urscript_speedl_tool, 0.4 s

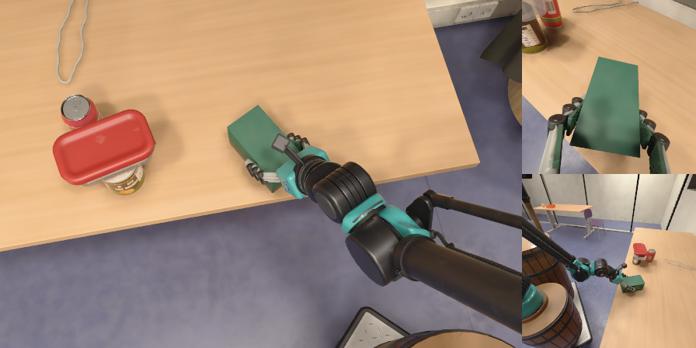R 8 977 408, -44 70 55, 78 0 63, 75. Camera 1026, -1 94 35, 100 1 0

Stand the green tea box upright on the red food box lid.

speedl(in_tool([0.010, 0.000, -0.010, 0.00, 0.00, 0.00]), a=5)
rq_move(104)
